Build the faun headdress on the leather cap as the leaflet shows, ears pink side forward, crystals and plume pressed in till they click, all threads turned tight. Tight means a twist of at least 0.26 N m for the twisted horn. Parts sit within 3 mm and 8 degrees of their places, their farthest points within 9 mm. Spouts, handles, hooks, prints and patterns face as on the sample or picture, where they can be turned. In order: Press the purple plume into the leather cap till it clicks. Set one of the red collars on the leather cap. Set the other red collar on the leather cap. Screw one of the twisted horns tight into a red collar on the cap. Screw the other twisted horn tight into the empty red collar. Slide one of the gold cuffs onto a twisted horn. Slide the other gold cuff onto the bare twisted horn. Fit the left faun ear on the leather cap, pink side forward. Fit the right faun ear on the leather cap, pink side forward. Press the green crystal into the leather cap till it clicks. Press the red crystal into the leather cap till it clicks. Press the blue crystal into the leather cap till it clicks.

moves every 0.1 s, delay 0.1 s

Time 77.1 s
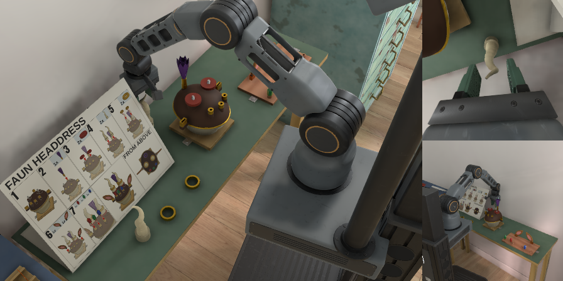C550 R449765502500600500431500428048e508664467

R500506500
hold
hold
R500500500500500500460
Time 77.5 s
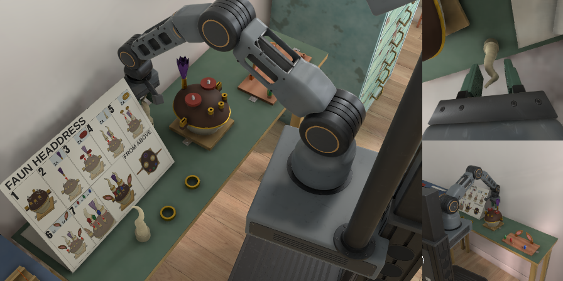C550 R449768502499600501431500428040e507666467

hold
hold
hold
hold
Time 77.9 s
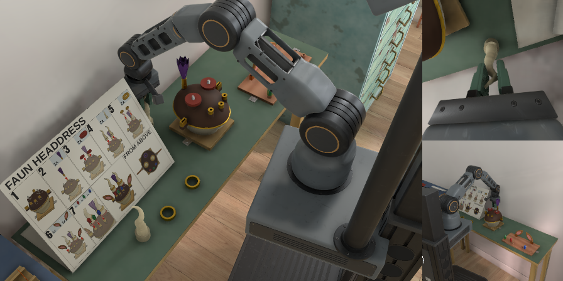C550 R449768502499600501431500428018e507666467

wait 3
R502487500499498500500
R504473499499495499500
R511461497500485500500
R518457495500474500500
